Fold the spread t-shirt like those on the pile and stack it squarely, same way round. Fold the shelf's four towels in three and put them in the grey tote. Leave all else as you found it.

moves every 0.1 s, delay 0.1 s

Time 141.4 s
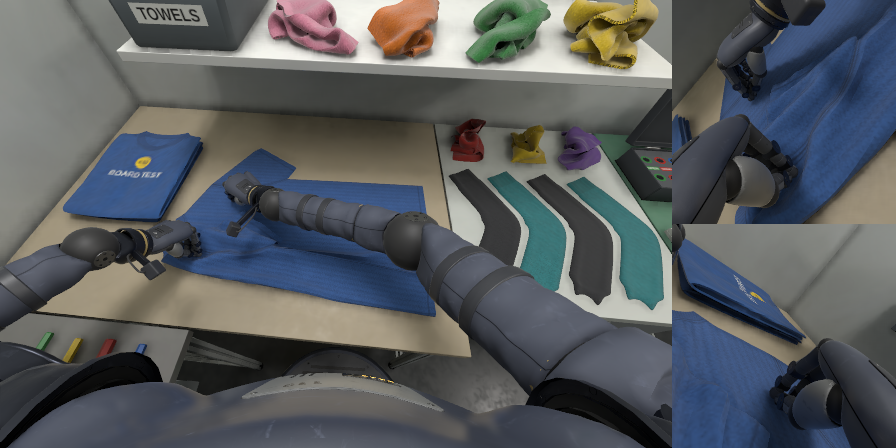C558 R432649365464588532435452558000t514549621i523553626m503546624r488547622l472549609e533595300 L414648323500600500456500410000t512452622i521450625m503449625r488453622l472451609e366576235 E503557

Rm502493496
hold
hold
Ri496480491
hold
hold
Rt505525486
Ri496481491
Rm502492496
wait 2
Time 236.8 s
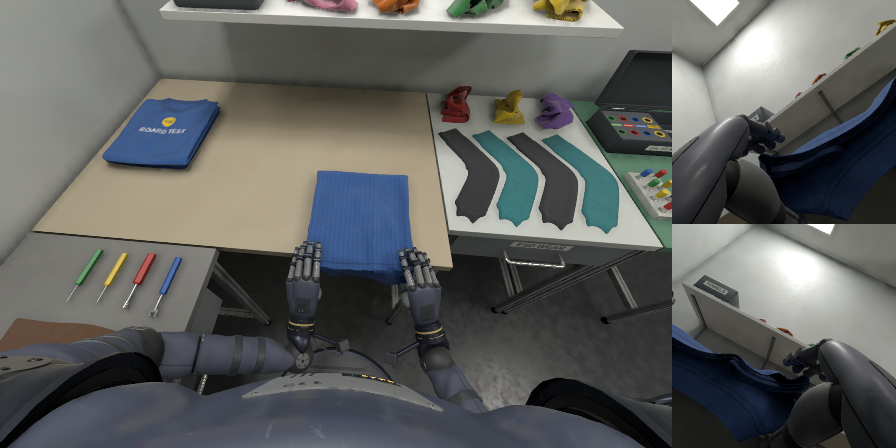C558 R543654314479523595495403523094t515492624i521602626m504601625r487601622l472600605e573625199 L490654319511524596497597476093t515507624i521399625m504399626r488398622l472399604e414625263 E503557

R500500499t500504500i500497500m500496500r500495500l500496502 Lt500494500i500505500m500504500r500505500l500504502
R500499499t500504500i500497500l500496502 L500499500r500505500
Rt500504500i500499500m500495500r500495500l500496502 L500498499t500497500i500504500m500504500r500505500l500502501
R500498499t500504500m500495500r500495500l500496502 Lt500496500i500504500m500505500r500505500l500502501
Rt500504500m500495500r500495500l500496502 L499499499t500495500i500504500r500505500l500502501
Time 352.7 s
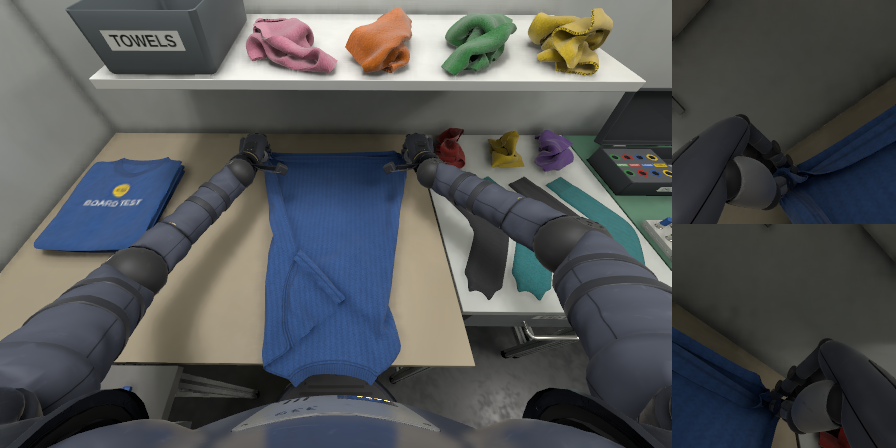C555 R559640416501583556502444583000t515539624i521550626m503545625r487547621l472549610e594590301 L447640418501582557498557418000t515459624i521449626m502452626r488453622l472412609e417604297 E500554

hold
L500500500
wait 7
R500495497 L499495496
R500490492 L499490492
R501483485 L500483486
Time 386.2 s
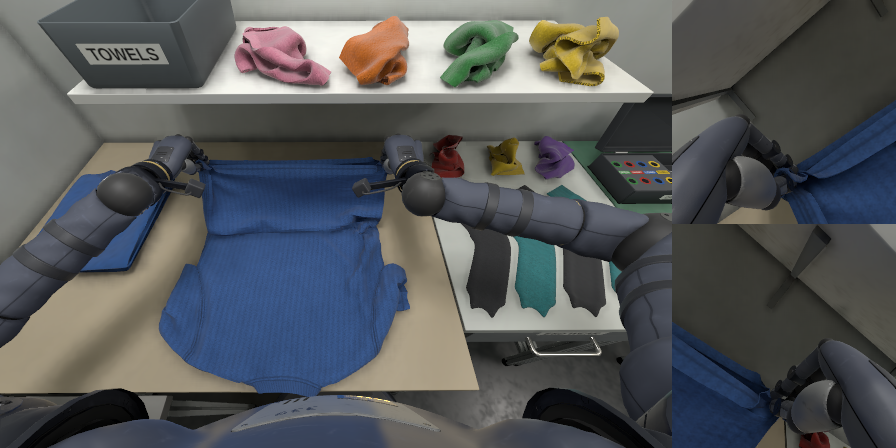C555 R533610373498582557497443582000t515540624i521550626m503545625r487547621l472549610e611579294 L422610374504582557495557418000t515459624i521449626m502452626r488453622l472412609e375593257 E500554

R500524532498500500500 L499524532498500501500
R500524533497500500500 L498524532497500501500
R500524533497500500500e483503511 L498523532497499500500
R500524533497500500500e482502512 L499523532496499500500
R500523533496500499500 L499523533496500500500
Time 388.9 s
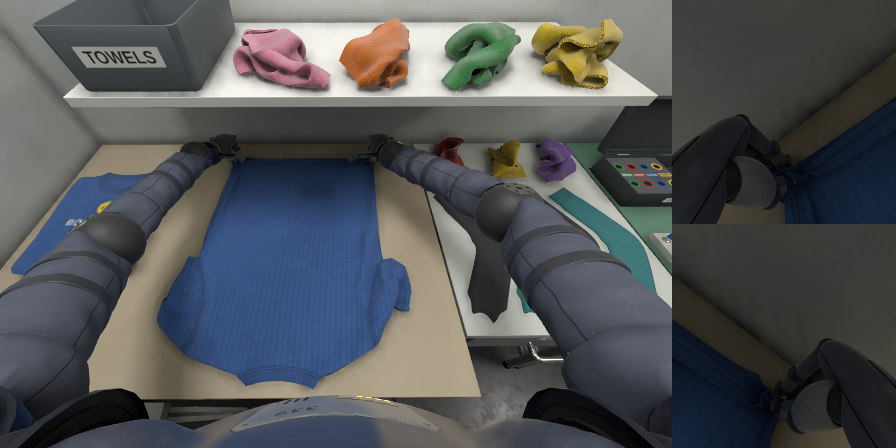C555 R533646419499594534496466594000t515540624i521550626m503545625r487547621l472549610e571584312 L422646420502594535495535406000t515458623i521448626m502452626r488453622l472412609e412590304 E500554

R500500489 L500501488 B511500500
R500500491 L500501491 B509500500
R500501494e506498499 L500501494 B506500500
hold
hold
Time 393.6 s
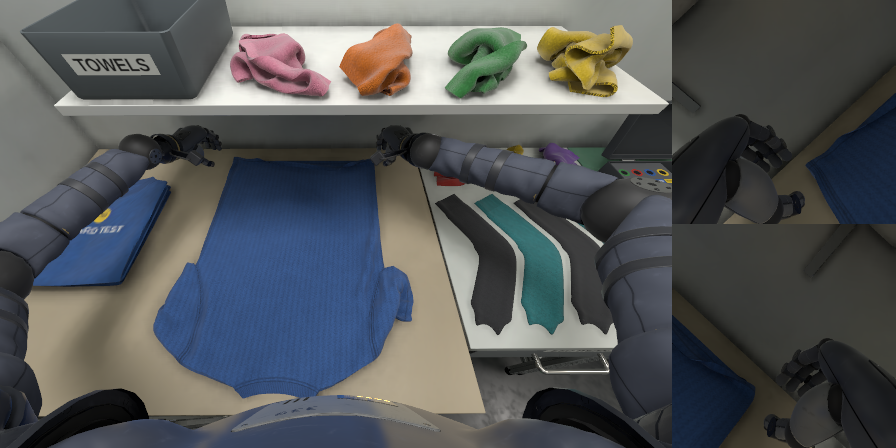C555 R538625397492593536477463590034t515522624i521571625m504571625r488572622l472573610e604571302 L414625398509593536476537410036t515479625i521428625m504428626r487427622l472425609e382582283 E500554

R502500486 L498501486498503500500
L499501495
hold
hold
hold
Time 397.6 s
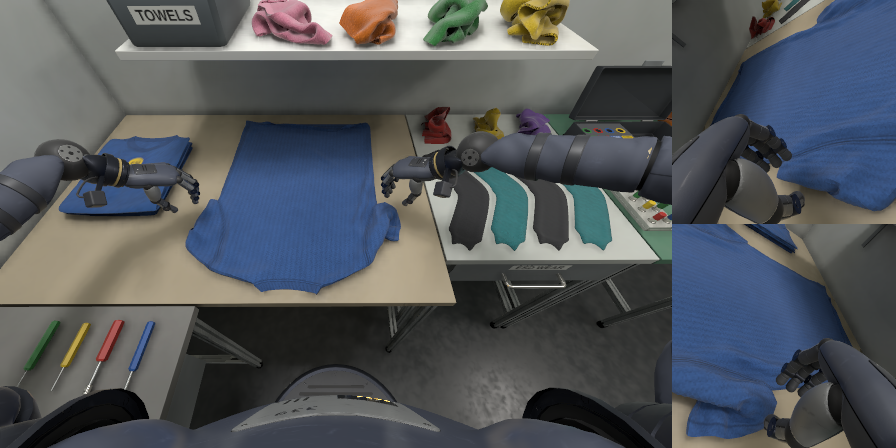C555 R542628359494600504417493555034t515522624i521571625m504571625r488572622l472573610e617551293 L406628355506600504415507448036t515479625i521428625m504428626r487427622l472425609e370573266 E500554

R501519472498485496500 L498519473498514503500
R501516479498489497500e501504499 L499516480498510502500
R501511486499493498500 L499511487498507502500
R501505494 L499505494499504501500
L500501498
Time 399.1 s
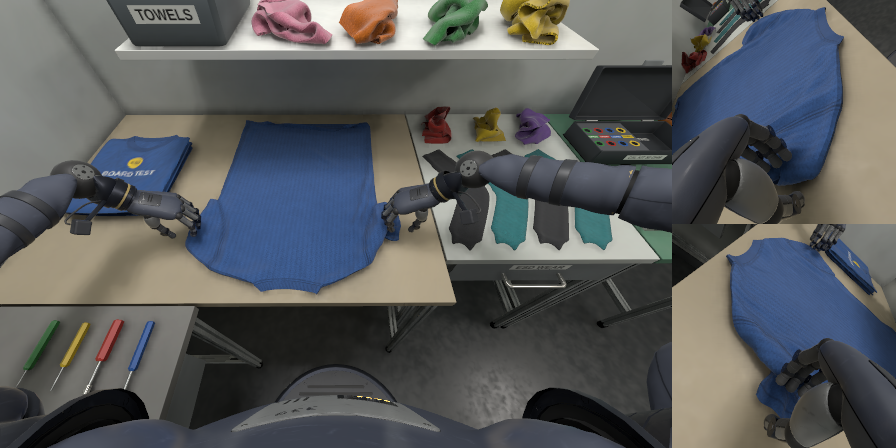C555 R545641345500600500400500509034t515522624i521571625m504571625r488572622l472573610e618561292 L404641343501600500401501483036t515479625i521428625m504428626r487427622l472425609e371577266 E500554

R501516500500492500500 L498515501500505501500
R501515500500495500500 L499513500e505504506
R501509500500497500500 L500508500500501500500e503501503
Le501500502
hold
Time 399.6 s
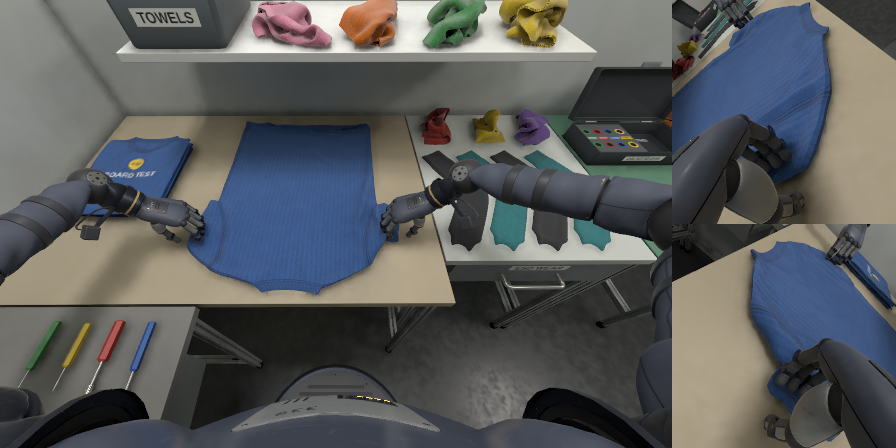C555 R546648346500600500400500498034t515522624i521571625m504571625r488572622l472573610e615567294 L404648344500600500401500489035t515479625i521428625m504428625r487427622l472425609e373580269 E500554

Lm500499500
Rt500505500i500497500m500496500r500496500l500496500 Lt500494500i500503501m500504501r500505500l500504500
Rt500506500i500496500r500495500l500495500 Lm500504501r500506500l500505500
Rm500496500r500495500 Lt500494500i500504500m500504500r500506500
Rt500505500i500496500m500496500r500495500l500495500 Lt500495500i500506500m500506500r500506500l500505500
Rt500505500i500496500m500496500r500495500l500494500 Lt500495500i500506500m500506500r500506500l500505500
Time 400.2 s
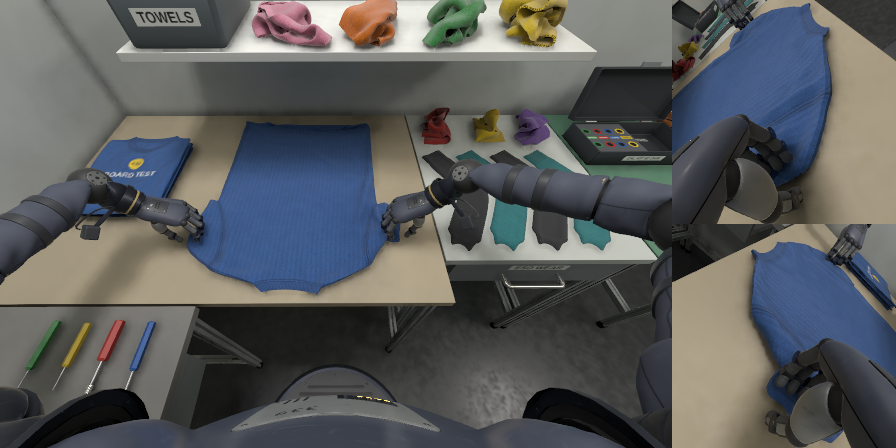C555 R546648346500600500400500498026t515527625i521568625m504568625r488567622l472569610e615567294 L404647344500600501401501489027t515473625i521431626m504432626r487433622l472430609e373580269 E500554

Ri500496500m500496500r500495500l500494500 Lt500495500i500505500r500506500l500506500
Rt500504500i500496500m500496500r500495500l501494500 Lt500496500i500506500m500505500r500506499l501506500
Rt500504500i500496501m500496501r500495500l501494500 Lt500495500i500506500m500505500r500506499l501506500
Rt500505500i500496501m500496501r500495500l500494500 Lt500495500i500506500m500505500r500506500l500506500
Rt500505500i500495500m500496500r500495500l500494500 Lt500495500i500506500m500505500r500505500l500505500
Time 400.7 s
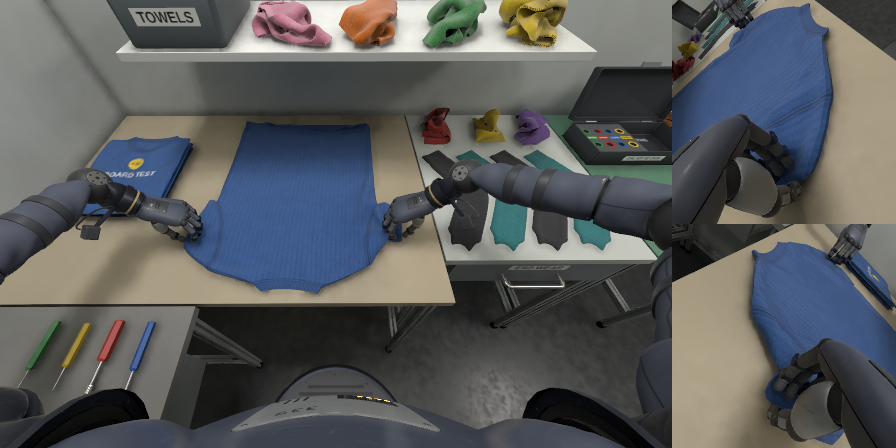C555 R546648346500600500400500498014t515533625i521563625m504562625r488560622l473560610e615567294 L404647344500600500401500489012t515467625i521439626m504440625r487441621l473438609e373580269 E500554

Rt500505500i500493500m500495500r500495500l500494500 Lt500495500i500506500m500505500r500505500l500506500
Rt500505500i500493500m500495500r500495500l500494500 Lt500495500i500506500m500505500r500506500l500506500
Rt500505500i500494500m500495500r500495500l500494499 Lt500494499i500506499m500505500l500506500
Rt500506500i500493499m500495500r500495500 Lt500494500i500507499m500505500r501505500l500506500
Rt500507499i500492498m500494499r500495500 Lt499494500m500505500
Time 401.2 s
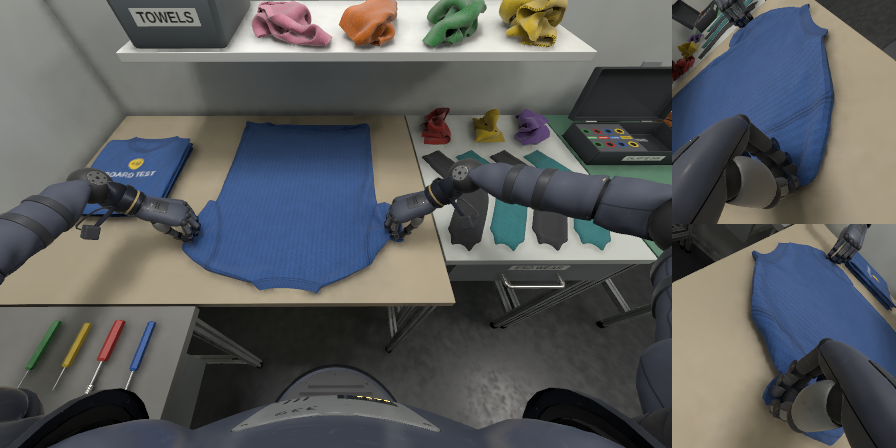C555 R545648346500600500400500498001t515539625i521555626m504556626r488553622l472551610e615567294 L404647344500600500401500489000t515460625i521447626m504447625r487450622l472447610e373580269 E500554

Rm500494499r500496500 Lt500495500m500505500
Rt499507499m500494500 Lt500492497i500504499m500502499r500501500
Rt499506499i500498500m500497500 Lt502476491i499513495m501507497
Rt501516494i499493497m500497498 Lt504463483i498520491m501511495
Rt503531487i498483493m501492496 Lt505461480i497522489m501512494
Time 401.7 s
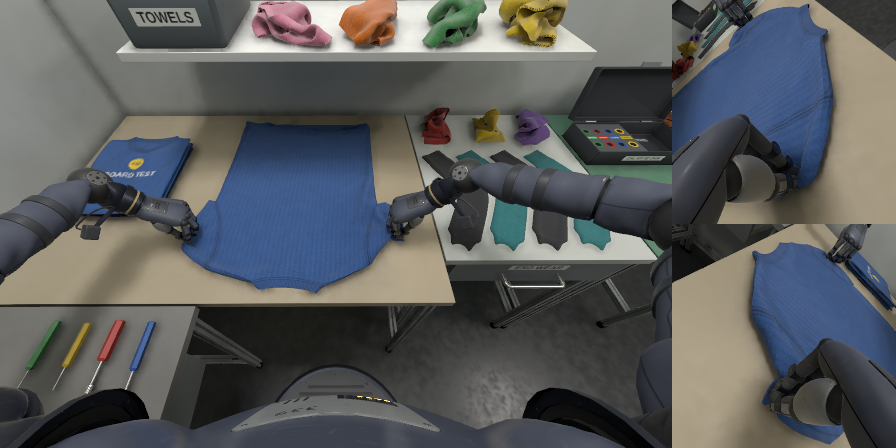C555 R545648346500600500400500498000t515541626i521551626m504550626r488547622l472549609e615567294 L404647344500600501401500489000t515458625i522450626m504450626r488453622l472451610e373580269 E500554

Rt505540479i498478489m501489494
Lt506464481m502509495
Rt507536481 Lt505465481
hold
R500502500
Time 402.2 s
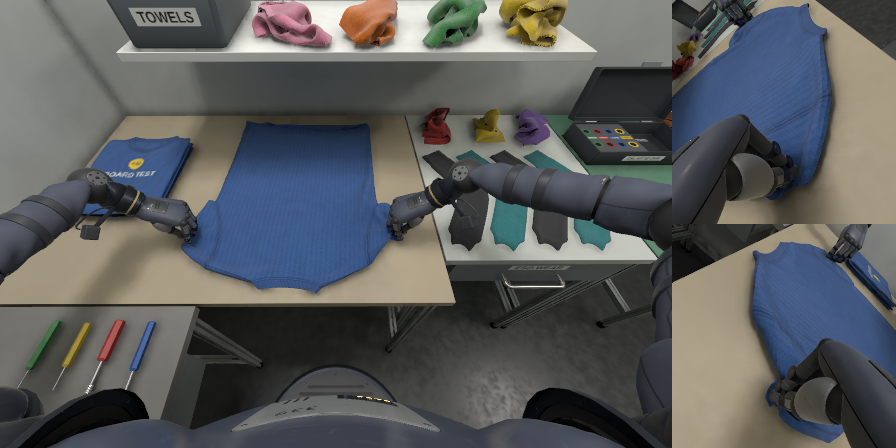C555 R546648346500600500400500498000t512549624i521549625m503549625r488547622l472549609e615567294 L403647344500600500401500489000t513451624i522450626m503453625r488453622l472451610e373580269 E500554

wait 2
R502499500499501500500 L500500500
R504494500499502501500 L500497500500500499500
R506488499500502502500 L500492499500500498500
R509483497501503503500 L500487498500500497500
R512481496500504504500 L500484497501500496500
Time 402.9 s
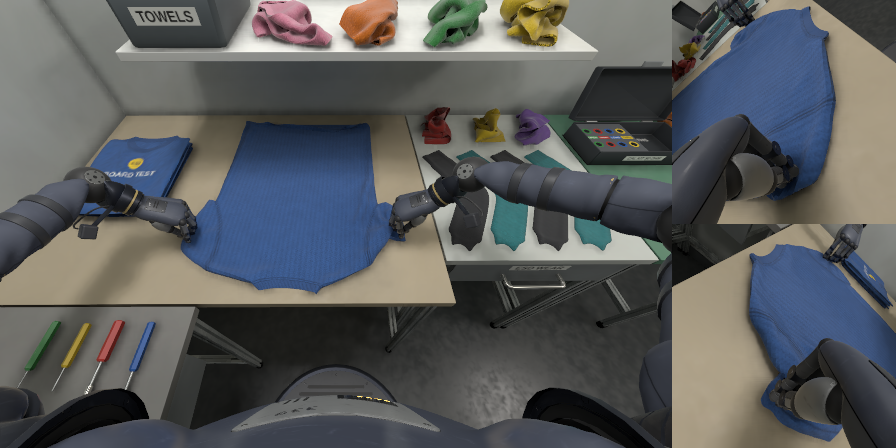C555 R547646345499600500400499500000t512549624i521549625m503549625r488547622l472549609e617566292 L404646343501600500401501489000t513450623i522450626m502453625r488453622l472451610e373580268 E500554

R515481495500504504500 L501483496501499496500
R518483494500505504500e516490482 L501485496500498495500
R520485493500505505500t503494501i500501500m501501500r500504500l500504500 L501487496500498495500
R519487492500505505500 L501488495501498495500t502504501i499502499m502498500r500498500l500499500
R518490492500504504500 L501490495501498496500t502506501i499500500m502496500r500496500l500496500
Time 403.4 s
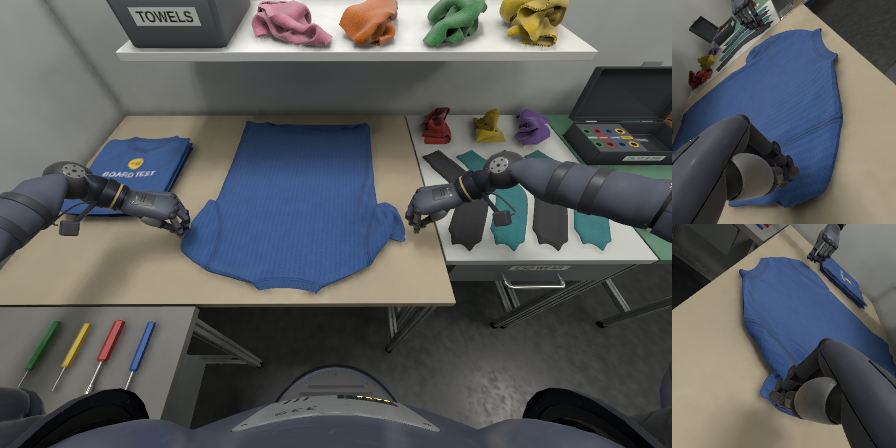C555 R555636342491600501401491508000t512548624i521550626m503549626r488548622l472550609e625562282 L404638342509600501401510487000t513450623i522450626m502453625r488453622l472451610e371577265 E500554

R514494494500503503500t502504498i500496499m500499499 L501493496500498497500
R509496496500502502500t502507497i500495498m500499499 L501496498500499498500t500504500i500502499m500497501
R504499498t501502499i500498499m500501500 L500499500500499499500t500500499i500504499m499498501
Rt501500499 Lt500501499i500503499
Li500501500
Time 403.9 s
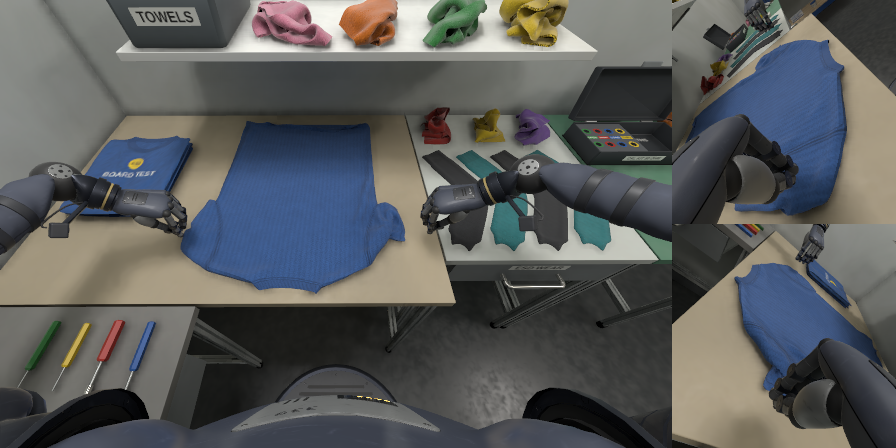C555 R561633339486599502402486513000t514545624i522551626m503550625r488551622l472553609e630561275 L405634340514599502402515484000t514456624i522448626m504451625r488449622l472447610e369575262 E500554

R500500500t501502499
hold
Lt501497499i500502499
Rt501502499
R500500500500502500500t500498500i501502501m500503501r500503500l500503501 Lt501501500i500498500m500496501r500497500l500497500
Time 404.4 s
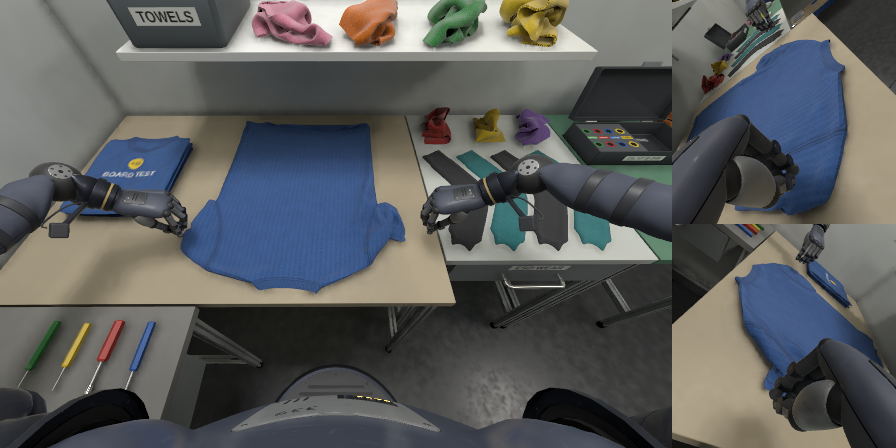C555 R561633339486599502402486513000t514544623i522551626m504550625r488551622l472553609e630561275 L405634340514599502402515484000t514456623i522449626m503450625r488449622l472447610e369575262 E500554

R499500500500504500500t500487501i502512502m499509501r500508500l499510501 Lt500512501i500489501m500490501r500492500l499489501
R498500501499508500500t500477501i501519501m499519501r500519501l500517501 L500500500500501501500t500522501i501480501m500482501r500482500l500481500
R497500501499512500500t500478501i500519501m500515500r500516500l501517500 Lt500522500i500481500m500481500l500486500
R496500501499515499500i499515500m501513500r500509499 L501500500500501502500t500514500i499487499m500488499r500490500
R495500502499518498500t501494500i498506499m501507500r500506499l501507499 L501500500500501502500m500493499r500493500l501494499
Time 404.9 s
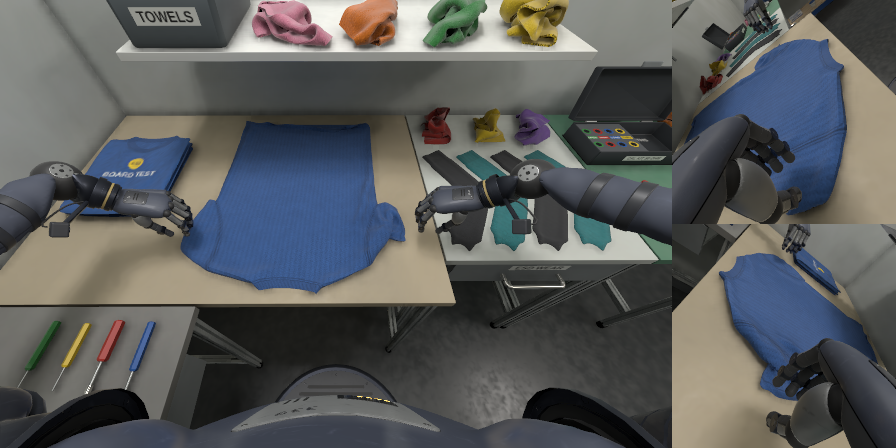C555 R561633340486599502404486524026t514526624i523568627m503566626r487566622l472568610e631561274 L405634340514599502402514485025t514474624i523432627m503434626r488434622l472431610e369575262 E500554

R494500503499519498500t501499500 L501500500500502502500t501502500
R494501503498519499500i499499499r500504500e500488502 L501501500500502502500m501499500
R494502503498518499500i500499499m500500499 L501501500500501502500t501499501i499501500
R494502503498518498500i500499499 L502501500499501502500
R493502503498519498500 L502501501499502502500
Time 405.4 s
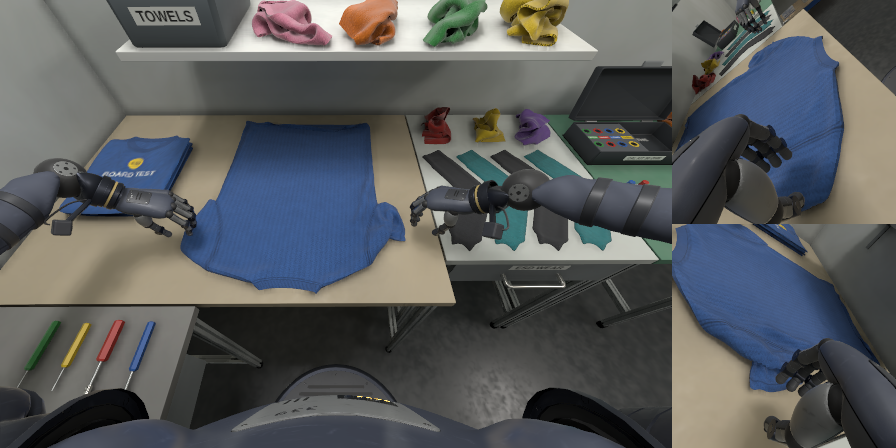C555 R558633341491600503419491558037t514521624i522573626m504572626r487573621l473575609e631556273 L405635340509600502401510487037t515479624i521427626m504428625r488427622l473425609e370575263 E500554

R493501503498519499500 L502501501
R493502504499519499500 L502502501500501502500
R494503505499519498500 L502502500500501502500
R494503505499519498500 L502502500500501502500
R493503505499519499500 L502502501500501502500
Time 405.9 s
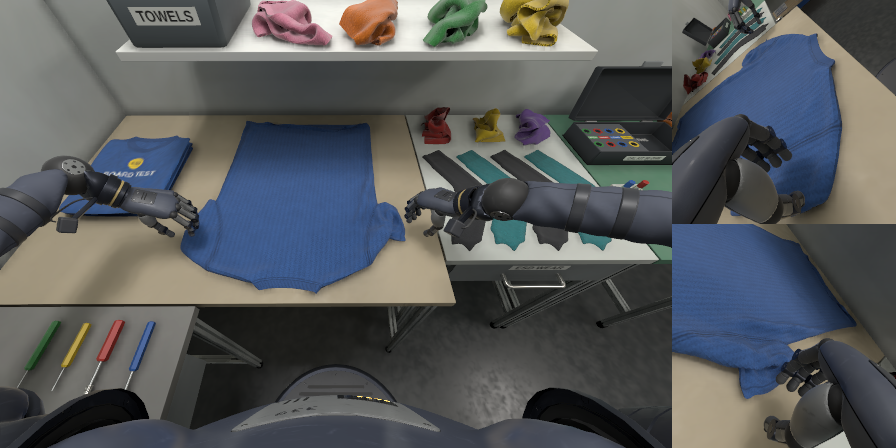C555 R554635343495600503444495582037t514521624i521573625m504572625r487573621l473575609e629555277 L406636340506600501401506490036t515478625i521428626m504428625r488427622l473425609e370576265 E500554

R493504505499519499500 L503503502500502502500
R493504506498519498500 L503503502500502502500
R492505506498519498500 L503503501500501502500
R492505505499519499500 L503504501500501502500
R493506505499519499500 L503505501500501502500
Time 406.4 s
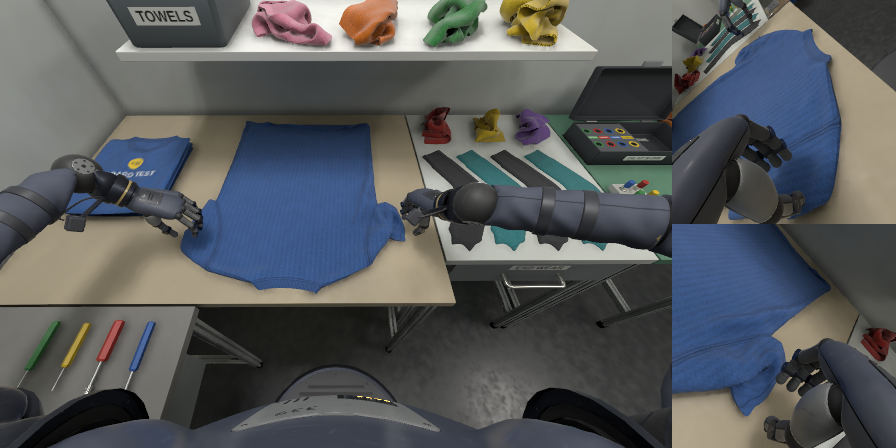C555 R551637346498600501472498596037t514521624i521573625m504572625r487573621l473575609e625562283 L407637341503600501400503492036t515478625i521428626m504428625r488427622l473425609e371577266 E500554

R493506505498519499500 L503505501499501502500
R493512505499516499500e482509518 L504510501
R494519504500513499500 L504518502
R496520502500508499500 L503519501
R498515501 L501514500
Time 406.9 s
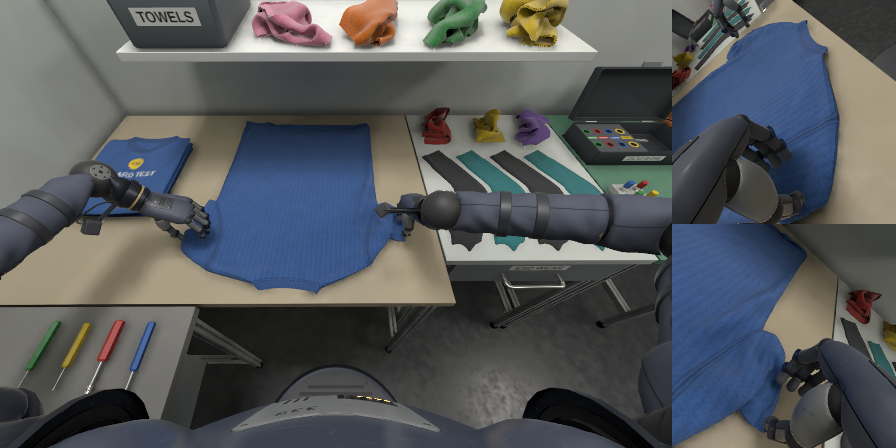C555 R547644349500600500505500600037t514521624i521573625m504572625r487573621l473575609e617568292 L410644342500600499400500494036t515478625i521428626m504428625r488427622l473425609e373579268 E500554

R500510500 L500509500
R500509499 L500508500
R500506500 L500505500
hold
Rt501501500 L500503500t500500499
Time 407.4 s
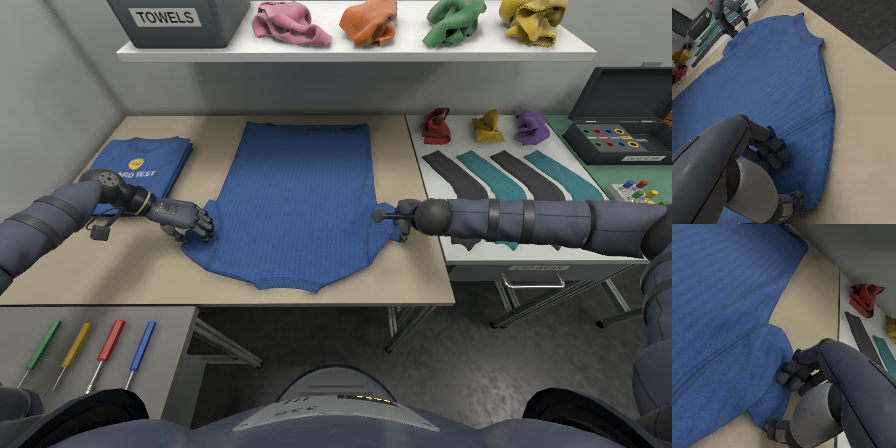C555 R546648349500600500506500600037t514521624i521572625m504572625r487573621l473575609e615572293 L409648342500600500400500493035t515478625i521428626m504428625r488427622l473425609e374582270 E500554

Ri499500500
Rt501502500i499499500m500499500r500499500l500498500 Lt500498499i500503499m500501500r500502500l500502500
Rt501505500i500496500m500496500r500495500l500495500 Lt500496500i500506500m500505500r500505500l500505500
Lr500505500l500505500
Rt500505500i500496500m500496500r500495500l500495500 Lm500504500r500505500l500505500
Rt500504500i500496500m500496500r500495500l500495500 Lt500496500i500506500m500504500r500505500l500505500
Rt500504500i500496500m500496500r500495500l500495500 Li500506499m500504500r500505500l500505500
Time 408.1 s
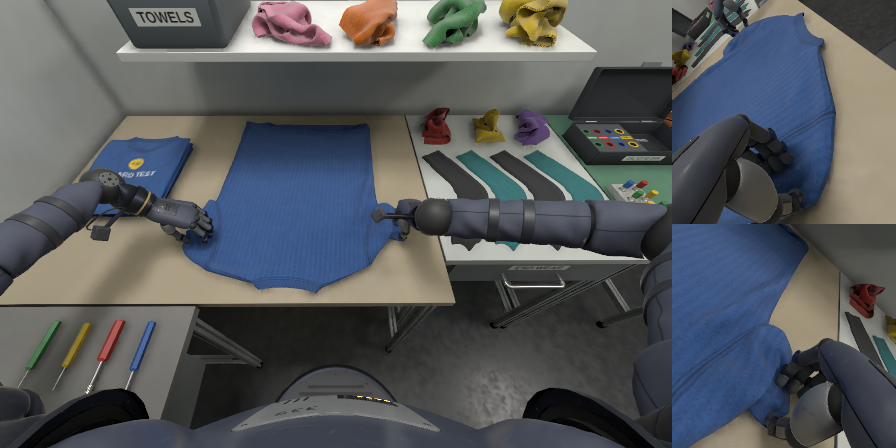C555 R546648349500600500506500600029t515525624i521569625m504568625r487568621l473570609e615572293 L410648342500600500400500494028t515476624i521433626m504433625r488432622l472430609e374582270 E500554

Rt500504500i500496500m500496500r500495500l500495500 Lt500496500i500506499m500504500r500506500l500505500
Rt500504500i500496500m500496500r500495500l500495500 Lt500496500i500506500m500504500r500506500l500505500
Rt500504500i500496500m500496500r500495500l500495500 Lt500496500m500504500r500506500l500505500
Rt500504500i500496500m500496500r500495500l500495500 Lt500495500i500504500m500504500r500506500l500505500
Rt500505500i500496500m500496500r500495500l500495500 Lt500495500i500506499m500504500r500506499l500505500
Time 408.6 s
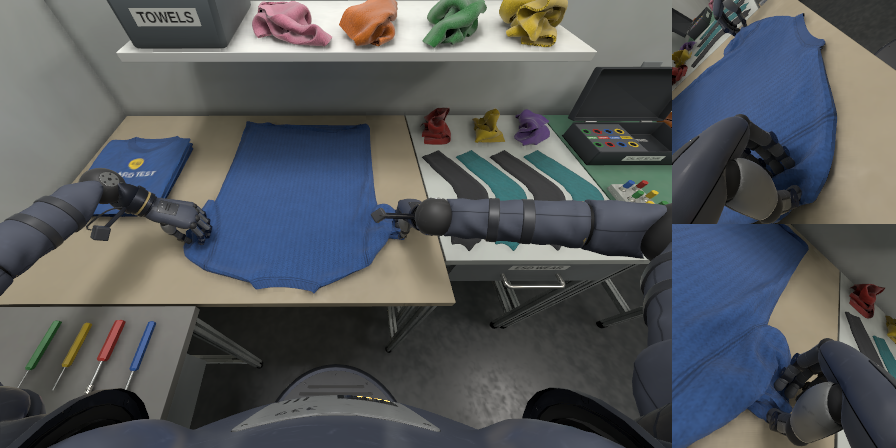C555 R546648349500600500506500600020t515529624i521564625m504563625r487561621l472563609e615572293 L410648342500600500400500494019t515472624i521440626m504438625r488439622l472437609e374582270 E500554

Rt500505500i500496500m500496500r500495500l500495500 Lt500495500i500506500m500504500r500506499l500505500
Rt500505500i500496500m500496500r500495500l500495500 Lt500495500m500504500r500506499l500505500
Rt500505500i500495500m500496500r500495500l500495500 Lt500494500i500505500m500504500r500505500l500505500
Rt500505500i500495500m500495500r500495500l500495500 Lt500493500i500507499m500504500r500505500l500505500
Rt500505500i500495500m500495500r500495500l500495500 Lt500493499i500507498m500505500r500506500l501505500
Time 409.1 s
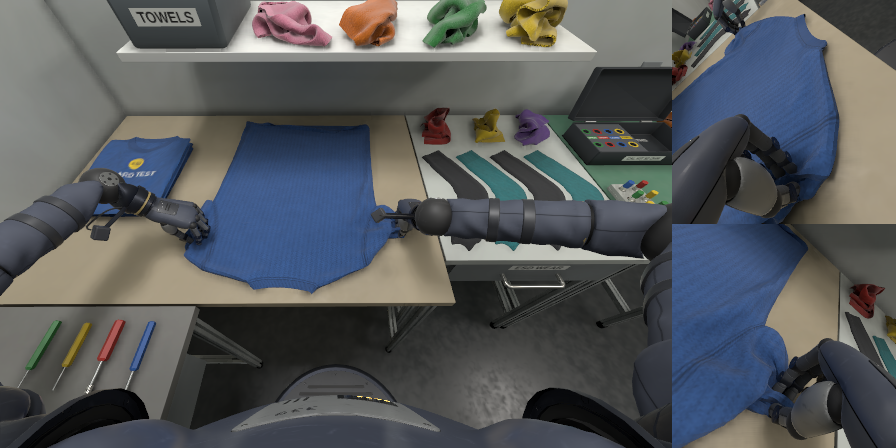C555 R546648349500600500506500600007t515535625i521557625m504556625r487553622l472555609e615572293 L410648342500600500400500494007t515468625i521446626m504444625r487448622l472446609e374582270 E500554

Rt500506500i500495500m500495500r500495500l501496500 Lt501492499m500505500
Rt501507500i500494500m500495500r500497500 Lt501497499m500505500
Rt501503499i500493499m500494500 Li500501500m500506500l500501500
Rt501507498m501497499l500499500 Lt501492498i500502499m500502499
Rt502522492i499488495m501493496 Lt502478493i499510496m500504497
